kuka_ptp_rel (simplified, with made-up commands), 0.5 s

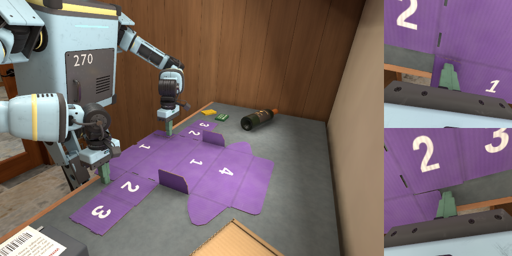R joints 56 59 -74 114 60 -78 61, 355 -294 12, 0 0 -100, -11 -99 0, 0. L joints 68 25 -83 100 58 -87 68, 393 81 20, 1 0 -100, -10 -100 0, 0. Torso joints 504. Base. Camera 798 -729 450, -31 86 -41, 93 36 3

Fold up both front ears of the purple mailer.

R: PTP_REL {A1 0.89, A2 -1.52, A3 0.49, A4 1.04, A5 0.17, A6 -2.29, A7 1.77}
R: GRIP(0.2)
L: PTP_REL {A1 0.00, A2 0.10, A3 0.02, A4 0.09, A5 0.00, A6 0.03, A7 -0.02}
L: GRIP(0.3)
